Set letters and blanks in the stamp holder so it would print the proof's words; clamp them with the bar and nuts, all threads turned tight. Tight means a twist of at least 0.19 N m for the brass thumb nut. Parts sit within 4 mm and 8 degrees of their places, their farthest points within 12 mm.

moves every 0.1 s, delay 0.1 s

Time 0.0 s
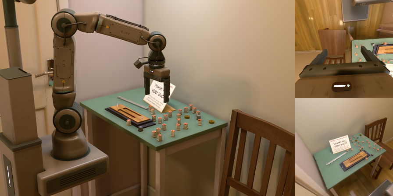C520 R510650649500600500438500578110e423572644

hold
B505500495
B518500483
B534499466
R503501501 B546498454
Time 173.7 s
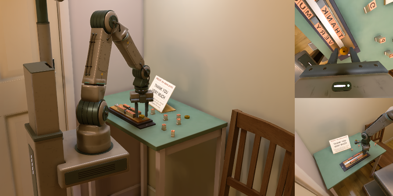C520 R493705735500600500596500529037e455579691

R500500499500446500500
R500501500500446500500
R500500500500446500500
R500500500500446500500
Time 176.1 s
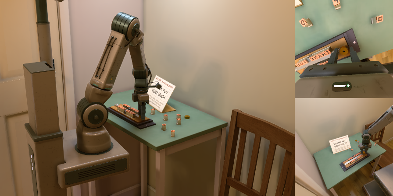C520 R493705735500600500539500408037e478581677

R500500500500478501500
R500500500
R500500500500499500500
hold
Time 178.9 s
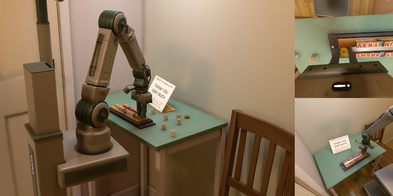C520 R493706735500600500444500583027e464579686

R500499501500554500500
R500499501500554500500
R500500501500554500500
R500500501500554500500
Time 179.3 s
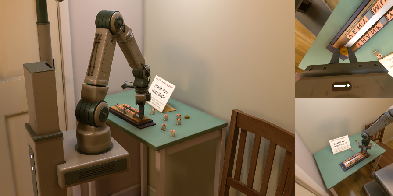C520 R493706735500600500521500598027e461579688

R500500501500554500500
R500500501500553500500
R500500501500553500500
R500500501500554500500
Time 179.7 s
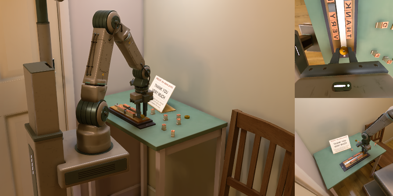C520 R493706735500600500585500553027e457579690

R500500501500553500500
R499500501500547500500
R499500501500538500500
R499499501500522500500
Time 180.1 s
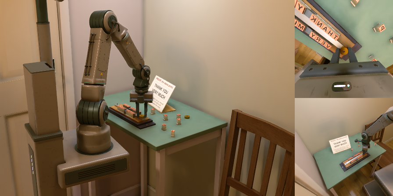C520 R493706735500600500599500483027e454580692

hold
hold
hold
R500500500500500500500
hold
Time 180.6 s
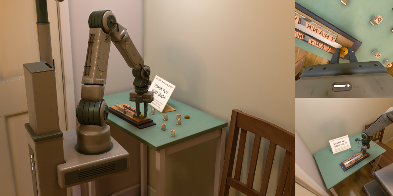C520 R493706735500600499595499470027e453580693

hold
hold
R500500500500500500500
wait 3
R500499500500500500510
hold
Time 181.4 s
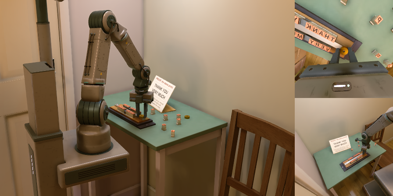C520 R493706735501600500595499470027e453580693

hold
hold
R500500500500496500500
R500500500500482501500
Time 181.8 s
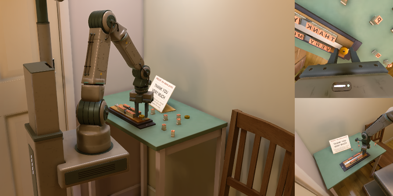C520 R493706735501600500596499470037e453580693

R500500500500468501500
R500500500500456500500
R499500500500449499500
R500500500500447500500
